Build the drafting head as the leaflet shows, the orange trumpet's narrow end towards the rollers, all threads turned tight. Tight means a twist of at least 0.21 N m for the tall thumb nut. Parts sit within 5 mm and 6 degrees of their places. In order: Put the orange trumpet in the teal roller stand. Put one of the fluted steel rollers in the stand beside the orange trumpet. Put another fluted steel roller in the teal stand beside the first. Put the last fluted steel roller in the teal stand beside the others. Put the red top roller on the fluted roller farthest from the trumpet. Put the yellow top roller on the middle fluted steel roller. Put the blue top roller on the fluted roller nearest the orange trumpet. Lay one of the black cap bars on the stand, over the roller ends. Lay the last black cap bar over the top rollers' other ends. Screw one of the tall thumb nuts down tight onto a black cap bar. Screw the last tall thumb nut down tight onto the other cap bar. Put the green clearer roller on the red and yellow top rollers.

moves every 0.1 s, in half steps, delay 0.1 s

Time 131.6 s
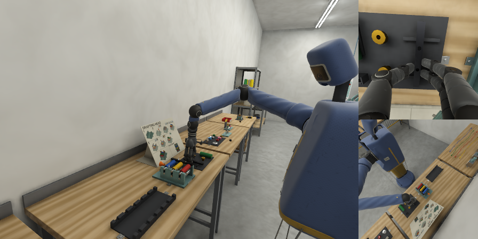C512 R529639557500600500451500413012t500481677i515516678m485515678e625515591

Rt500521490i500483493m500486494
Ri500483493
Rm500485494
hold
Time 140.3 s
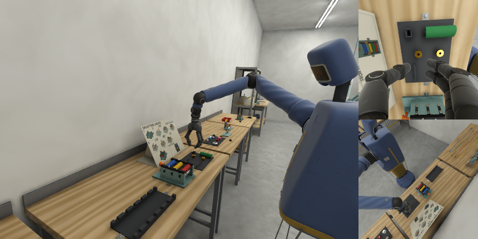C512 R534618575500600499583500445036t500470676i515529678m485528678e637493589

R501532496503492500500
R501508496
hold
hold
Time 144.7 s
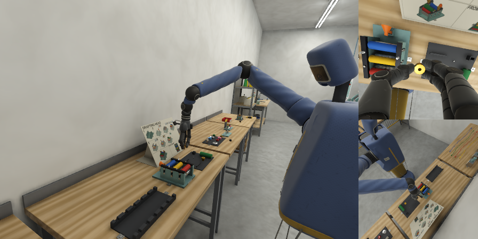C512 R513604533499600503530498595015t500481676i515518678m485519678e610475564

R441498382503408500500e425480415
R441498382503416500500e427486412
R442504388501428498500e431496414
R450514401500442500500e437506426
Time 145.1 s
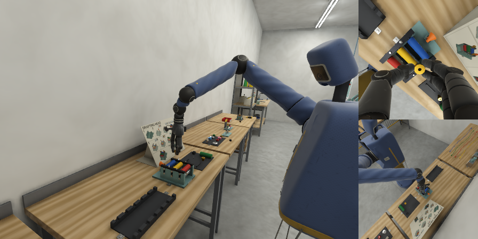C512 R500605509498600504465496594015t500481676i515518678m485519678e595469545

R465532431500462500500
R482540463499482502500
R494528488m500483493
hold
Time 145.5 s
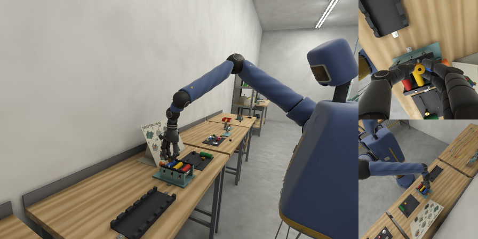C512 R493611494498600504439496579015t500481676i515518678m485519678e585471533

hold
hold
R501498496
R501500496
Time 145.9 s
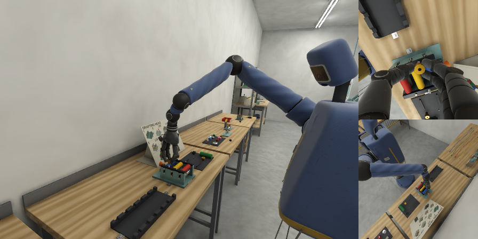C512 R493612494497600503439496579015t500481676i515518678m485519678e584472534

R500502497503500500500
R501504498
R501506496
R502506497
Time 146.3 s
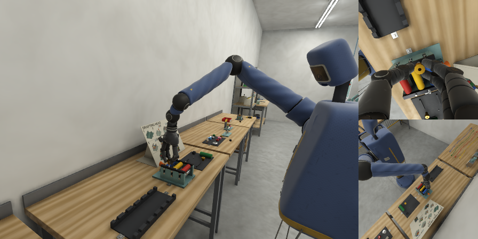C512 R493613494497600504439495579015t500481676i515518678m485519678e583473533

R501506498
R501506498
R500506497
R500506497
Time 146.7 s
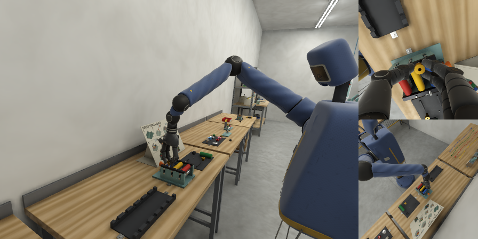C512 R493615494497600504439495579015t500481676i515518678m485519678e583474533

R501506498
hold
hold
R501498498
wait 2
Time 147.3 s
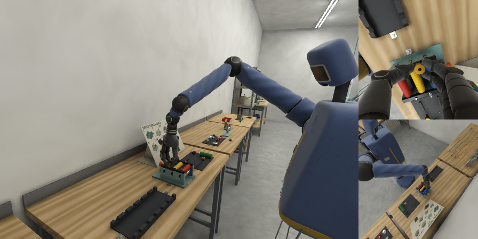C512 R493616494497600504439495579015t500481676i515518678m485519678e582474533

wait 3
R501496498496546499500t500521491i500483493m500481492
R501496498492592497500t500522490
R501496498492610497500i500482493m500480492
R501496498496608499500
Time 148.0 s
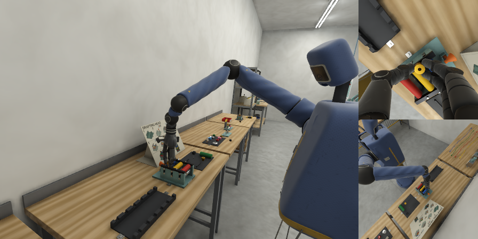C512 R492616494500600501475499597015t500481676i515518678m485518677e582479537

R502496497500608500500
R502496497500608500500
R502498497500608500500e494542523
R502498497500608500500
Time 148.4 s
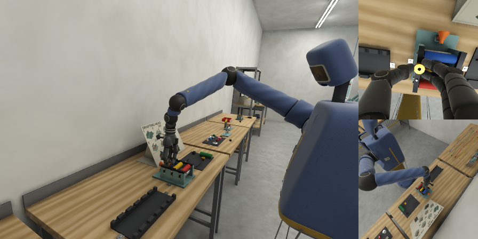C512 R492616494500600500550500587015t500480676i515517677m485518677e582488545

R502496497501606498500
R502496497500606500500
R502498497500608500500
R504498498500608500500
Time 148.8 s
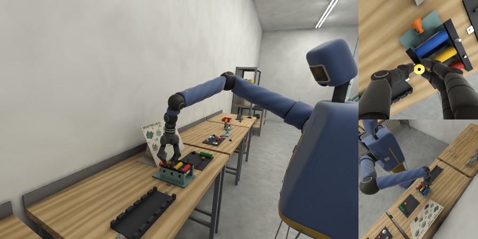C512 R492616495500600500596500529015t500480676i515516677m485518677e581496549

R504498498500606500500e494536513
R504498498500606500500t500524490i500485494
R504498498500604500500
R504498498500602500500
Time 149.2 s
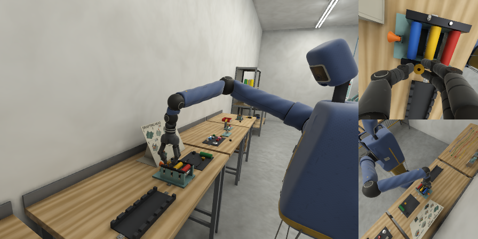C512 R492616495500600500589500455015t500480676i515516677m485518677e581503553

R504498498501602498500
R504498498501604498500e496534509
R504498498500600500500
R504498498500596500500e498520506
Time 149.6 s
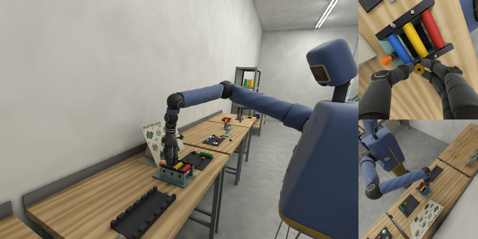C512 R492616495500600500537500407014t500480676i515516677m485518677e580510556

R504498498500594500500e500494497
R505498496500594500500e498494496
R505498496500598500500
R505498496500600500500e498504499
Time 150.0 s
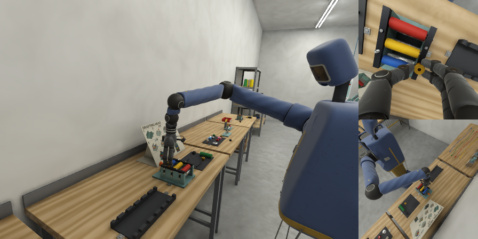C512 R493616495499600500471500404014t500480676i515516678m485519678e581511557

R505498496500596500500e497492493
R503498495501594498500
R503498495500590500500e494510498
R503498495500590500500e498494496
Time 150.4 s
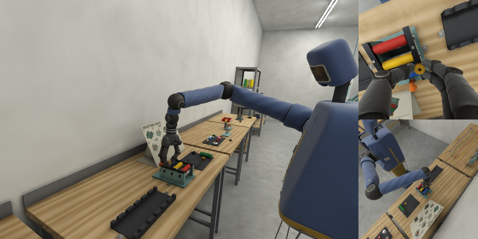C512 R493616495500600500417500444014t500481676i515517678m485519678e581511557

R503498495500592500500e496496495
R503498495500596500500
R503498495500600500500
R502498497501574498500e493522500
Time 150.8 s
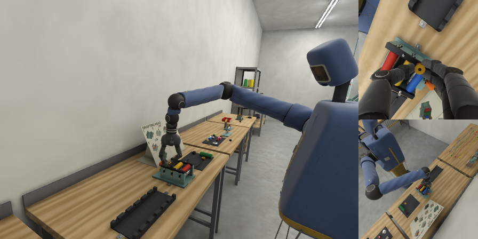C512 R493616494499600500400499507014t500481676i515517678m485519678e581512557

R502498497501534498500
hold
hold
R501498498500500500500
hold
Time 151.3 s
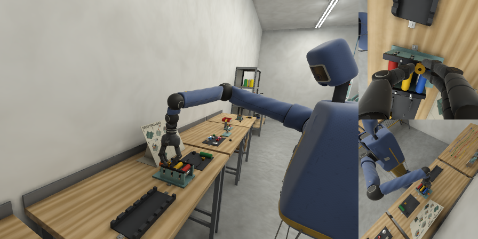C512 R493616494500600500405500531014t500481676i515518678m485519678e580514557

hold
hold
Rt500516493i500487495m500484494e498496496
R501498498501496498500t500506498i500495498m500494498e499482492
R501498498501484498500t500499500i500501500m500501500e499470487
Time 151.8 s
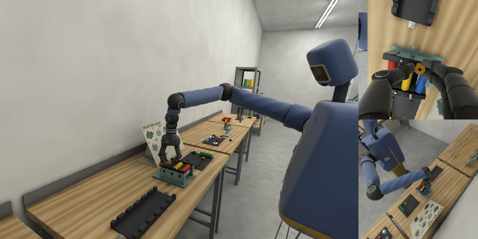C512 R493616494499600500405499531015t500481676i515518678m485519678e580512556

R503498500500466500500t500498500i500502500m500502500e499488494
R503498500500438500500t500497500i500503500m500503500
R502500501500412500500t500496500i500503500m500504500
R500498497500400500500t500494500i500506500m500507500e499474487
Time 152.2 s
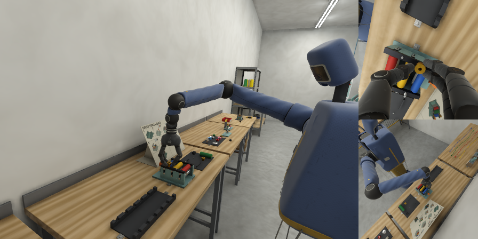C512 R493616495500600500400500507020t500479676i515522678m485522678e581510556

R501498496500400500500i500506499m500505500
R500496497500398500500i500504499m500502500
R498496499500398500500i500501500e499470484
R500496500500398500500t500499500
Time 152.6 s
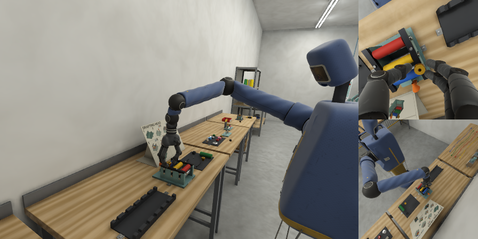C512 R493616495500600500421499439032t500473676i515527678m485527678e581504554

R498496499500400500500
R500498497500400500500i500499500e497472480
R497498498500398500500
R498498496500396500500e499466477
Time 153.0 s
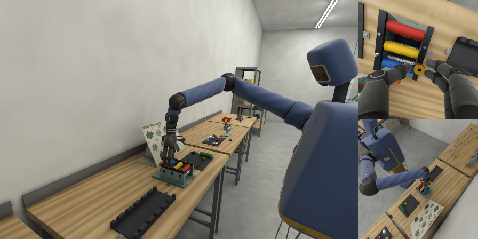C512 R493616495500600500482500402032t500472676i515527678m485527678e582497551

R498496496500394500500
R500496497500394500500
R500496497500394500500e498464472
R500498497500394500500
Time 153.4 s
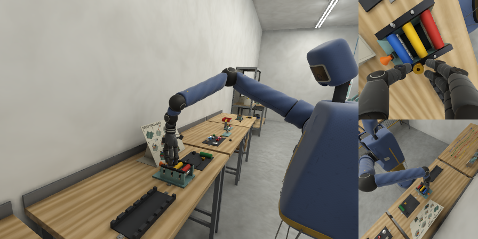C512 R492616495501600500554499416032t500472676i515527678m485527678e582489546

R498496496500394503500e498460464
R501498496499394502500
R502496494500394500500
R501496496500392500500
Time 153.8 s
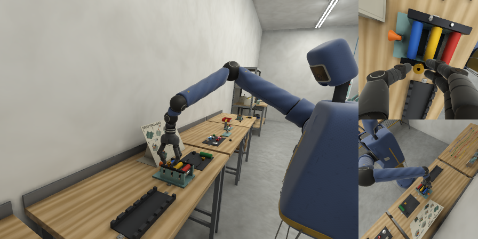C512 R492616495500600500597500477032t500472676i515527678m485527678e582480539

R501498496500390500500e497464459
R501498496500388500500
R501496496500388500500
R501496496499388502500e499466453
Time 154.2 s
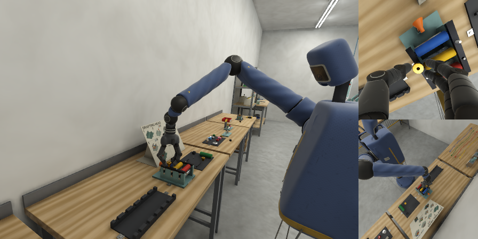C512 R492616494501600500585499553032t500472676i515527678m485527678e582472530

R502496497499388502500
R505498496500390500500
R502498497500390500500
R500496497500390500500
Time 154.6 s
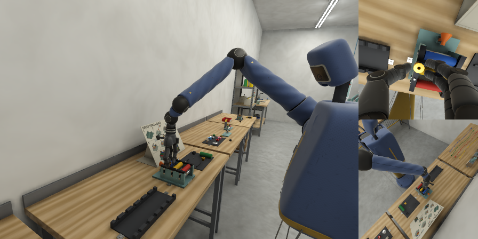C512 R493616494500600500521500598032t500472676i515527678m485527678e583464520

R501496498500388500500e494474442
R502496497500414500500
R502498497500456500500
hold
